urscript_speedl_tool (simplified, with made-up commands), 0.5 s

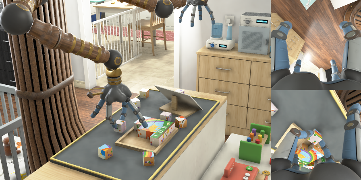R -102 730 1460, 3 100 -1, 48 0 88, 36, tips 0 -28 179, 133 0 168, 0 28 180, -132 0 168. L 384 510 2456, 0 100 0, -39 0 -92, 195, tips 0 110 179, 110 0 179, 0 -110 179, -110 0 179. Base. Camera 801, -1 37 93, 100 4 0

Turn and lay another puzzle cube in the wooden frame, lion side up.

right: speedl(in_tool([-0.052, -0.023, 0.001, 0.00, 0.00, 0.00]), a=5)
right: rq_move(227)
right: set_thumb([0.000, 0.000, 0.000])
right: set_index([0.000, 0.000, 0.000])
right: set_middle([0.000, 0.000, 0.000])
right: set_ring([0.000, 0.000, 0.000])
left: speedl(in_tool([0.001, 0.000, 0.000, 0.00, 0.00, 0.00]), a=5)
left: rq_move(0)
left: set_thumb([0.000, 0.000, 0.000])
left: set_index([0.000, 0.000, 0.000])
left: set_middle([0.000, 0.000, 0.000])
left: set_ring([0.000, 0.000, 0.000])
set_base([0.000, 0.000, 0.000])
